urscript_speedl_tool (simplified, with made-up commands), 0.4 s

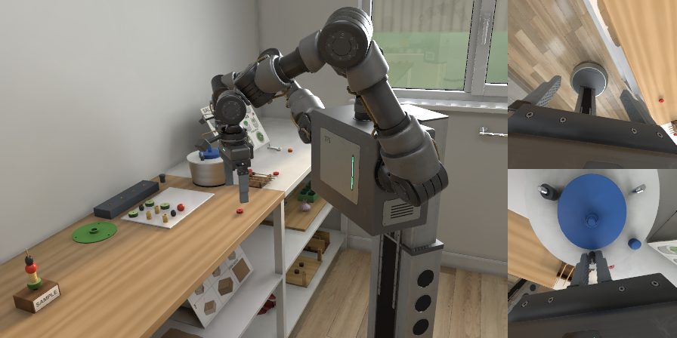R -152 603 1906, 1 100 0, -29 0 96, 14. L -62 443 1066, 0 100 0, -34 0 94, 110. Base. Camera 743, -1 34 94, 100 4 0

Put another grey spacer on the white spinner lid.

right: speedl(in_tool([0.000, -0.002, 0.019, 0.00, 0.00, 0.00]), a=5)
right: rq_move(254)
left: speedl(in_tool([0.000, 0.000, 0.000, 0.00, 0.00, 0.00]), a=5)
left: rq_move(0)
set_base([0.000, 0.000, 0.000])
